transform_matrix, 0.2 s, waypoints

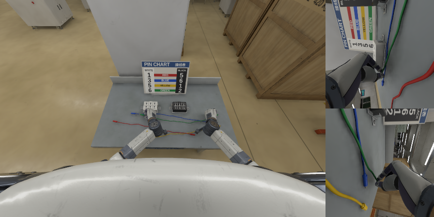R 500 -376 31, 25 -70 -67, 96 25 9, 0, tips 13 39 125, 16 53 126, 7 44 68, -10 41 60, -21 41 55. L 506 127 30, 30 68 -67, -94 32 -10, 0, tips 13 -39 126, 16 -54 126, 6 -44 68, -10 -41 60, -21 -40 54. Base. Head 0 58. Camera 119 0 750, 53 0 -85, 0 -100 0
right matrix: -0.104 0.963 0.247 0.500 0.667 0.252 -0.701 -0.376 -0.738 0.092 -0.669 0.031; gripper: 0.000; thumb: 0.013 0.039 0.125; index: 0.016 0.053 0.126; middle: 0.007 0.044 0.068; ring: -0.010 0.041 0.060; little: -0.021 0.041 0.055
left matrix: -0.151 -0.941 0.302 0.506 -0.657 0.324 0.681 0.127 -0.739 -0.095 -0.667 0.030; gripper: 0.000; thumb: 0.013 -0.039 0.126; index: 0.016 -0.054 0.126; middle: 0.006 -0.044 0.068; ring: -0.010 -0.041 0.060; little: -0.021 -0.040 0.054
base: 0.000 0.000 0.000
head: 0.001 1.011

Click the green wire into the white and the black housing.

right matrix: -0.105 0.963 0.248 0.500 0.672 0.253 -0.696 -0.375 -0.733 0.094 -0.674 0.031; gripper: 0.010; thumb: 0.015 0.026 0.124; index: 0.015 0.068 0.126; middle: 0.007 0.044 0.073; ring: -0.010 0.040 0.064; little: -0.021 0.039 0.058
left matrix: -0.155 -0.942 0.299 0.506 -0.663 0.324 0.675 0.128 -0.733 -0.094 -0.674 0.030; thumb: 0.015 -0.050 0.123; index: 0.018 -0.044 0.123; ring: -0.010 -0.042 0.060; little: -0.021 -0.040 0.053
base: 0.000 0.000 -0.001
head: -0.002 1.010
